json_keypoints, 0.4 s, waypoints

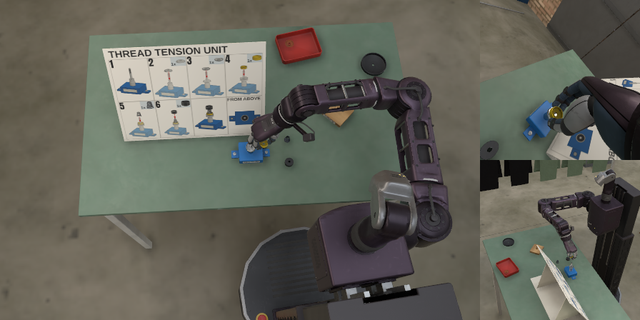R 374 140 115, 0 -1 -100, -13 99 -1, 17, tips 13 23 104, 20 53 106, 5 54 105, -9 35 51, -18 33 46. Base. Camera -66 281 1278, 33 -6 -94, -15 -99 0
{"arm": {"points": [373.5, 141.6, 234.8, 376.0, 121.8, 115.1, 371.3, 158.8, 114.6], "thumb": [12.6, 23.4, 104.3], "index": [19.9, 52.6, 105.8], "middle": [5.4, 53.9, 105.2], "ring": [-8.7, 34.6, 51.1], "little": [-18.4, 33.4, 46.3]}, "base": [0.0, 0.0, 0.000]}

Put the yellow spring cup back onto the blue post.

{"arm": {"points": [387.1, 173.4, 227.5, 389.3, 161.6, 107.6, 386.5, 183.8, 107.4], "thumb": [13.4, 29.6, 102.9], "index": [19.2, 48.5, 104.8], "middle": [5.4, 51.3, 104.4], "ring": [-8.9, 34.8, 51.0], "little": [-18.2, 33.4, 46.3]}, "base": [0.1, -0.1, 0.000]}
